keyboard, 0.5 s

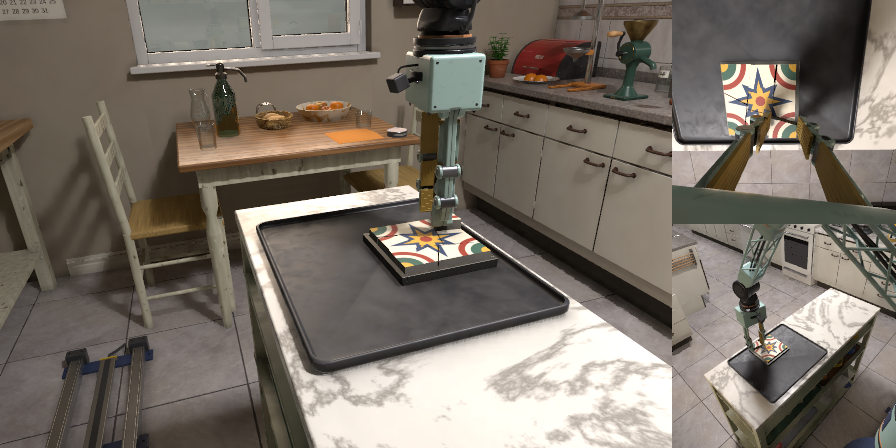R 156 297 740, 0 100 -1, -16 0 99, 52. Camera 365, -1 40 91, 100 4 0

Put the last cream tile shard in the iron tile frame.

> a1 f9 s2 x5
